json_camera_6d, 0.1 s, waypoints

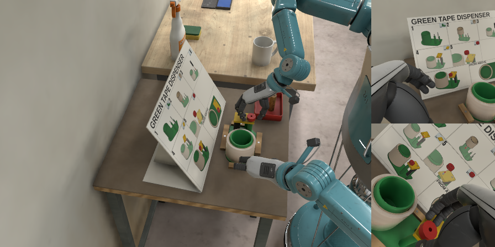R 218 -24 1236, 3 69 73, -99 -6 10, 35, tips 15 22 125, 24 72 125, 6 72 125. L 200 113 1007, 14 11 98, 98 13 -16, 84, tips 15 3 124, 21 -96 125, 4 -96 125. Base. Camera 989, -3 -69 -72
{"right": {"position": [0.218, -0.024, 1.236], "rotation": [-0.114, 0.724, -0.680, -0.993, -0.063, 0.099], "gripper": 0.035, "thumb": [0.015, 0.022, 0.125], "index": [0.024, 0.072, 0.125], "middle": [0.006, 0.072, 0.125]}, "left": {"position": [0.200, 0.113, 1.007], "rotation": [0.141, -0.986, 0.085, 0.979, 0.127, -0.157], "gripper": 0.084, "thumb": [0.015, 0.003, 0.124], "index": [0.021, -0.096, 0.125], "middle": [0.004, -0.096, 0.125]}, "base": [0.000, 0.000, 0.000]}

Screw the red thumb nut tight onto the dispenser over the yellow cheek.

{"right": {"position": [0.218, -0.024, 1.236], "rotation": [0.661, 0.530, -0.532, -0.750, 0.495, -0.439], "gripper": 0.037, "thumb": [0.015, 0.020, 0.125], "index": [0.024, 0.073, 0.125], "middle": [0.006, 0.074, 0.125]}, "left": {"position": [0.200, 0.112, 1.007], "rotation": [0.141, -0.986, 0.088, 0.979, 0.126, -0.158], "gripper": 0.084, "thumb": [0.015, 0.004, 0.124], "index": [0.021, -0.096, 0.125], "middle": [0.004, -0.096, 0.125]}, "base": [0.000, 0.000, 0.000]}
